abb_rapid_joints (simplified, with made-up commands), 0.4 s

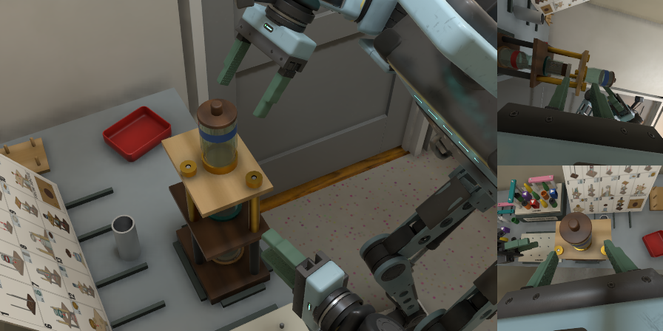R joints 146 35 -67 115 87 -101 67, 489 -117 395, 60 12 -79, 21 -98 0, 80. L joints 90 50 -55 112 132 -28 34, 535 71 265, 24 -97 0, -1 0 100, 36. Torso joints 313. Camera 793 544 1066, -28 -59 -75, -90 43 -1
T_ROB_R: MoveAbsJ [145.8,35.0,-67.3,114.5,86.6,-101.0,67.2], v10, fine, tool0;
T_ROB_R: g_MoveTo 80.0;
T_ROB_L: MoveAbsJ [89.9,50.5,-54.6,111.9,132.4,-27.6,33.8], v10, fine, tool0;
T_ROB_L: g_MoveTo 36.0;
Set_torso [312.9];

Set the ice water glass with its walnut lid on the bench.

T_ROB_R: MoveAbsJ [141.5,34.9,-71.7,113.9,80.6,-95.9,66.0], v150, fine, tool0;
